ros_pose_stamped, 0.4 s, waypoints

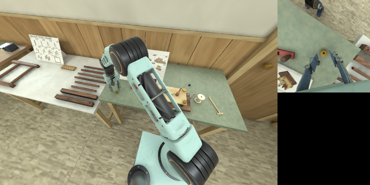R 397 477 48, 0 -1 -100, -76 65 0, 49. Base. Camera -11 155 692, 55 16 -82, 27 -96 0
pose: {position: {x: 0.3966, y: 0.4769, z: 0.0477}, orientation: {x: 0.418, y: -0.908, z: 0.003, w: 0.001}}
gripper: {position: 0.0495}
base: {forward: 0.0000, left: 0.0000, turn_left: 0.000}

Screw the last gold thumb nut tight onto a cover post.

pose: {position: {x: 0.3961, y: 0.4776, z: 0.0270}, orientation: {x: 0.418, y: -0.909, z: 0.002, w: 0.001}}
base: {forward: 0.0001, left: -0.0002, turn_left: 0.000}
